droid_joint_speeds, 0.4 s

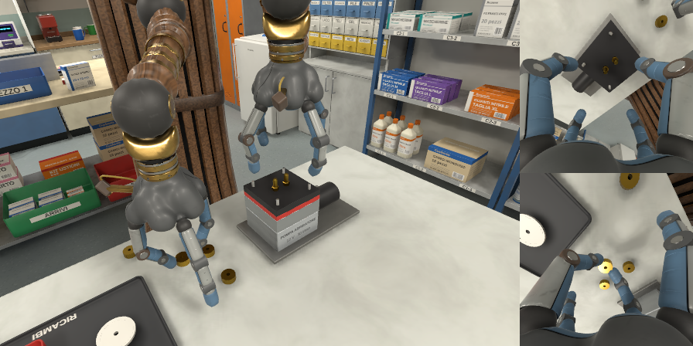R joints -76 42 91 79 -43 -81 -121, 599 20 49, -1 0 -100, -40 92 0, 21, tips 0 -21 178, 116 0 177, -1 20 178, -116 0 177. L joints -90 -16 80 118 18 -115 131, 499 253 176, -1 0 -100, 40 -92 0, 137, tips 0 78 179, 78 0 179, 0 -78 179, -77 0 179. Torso joints 600. Camera 1040 97 472, -84 15 -52, 21 98 -5

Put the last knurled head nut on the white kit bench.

[0.09, -0.05, -0.01, -0.18, 0.02, 0.14, 0.03, 0.97, 0.000, 0.000, 0.000, 0.000, 0.000, 0.000, 0.002, 0.002, 0.000, 0.000, 0.000, 0.000, -0.61, -0.03, 0.46, -0.17, 0.03, 0.04, 0.13, 0.30, 0.000, 0.000, 0.000, 0.000, 0.000, 0.000, 0.000, 0.000, 0.000, 0.000, 0.000, 0.000, -0.001]
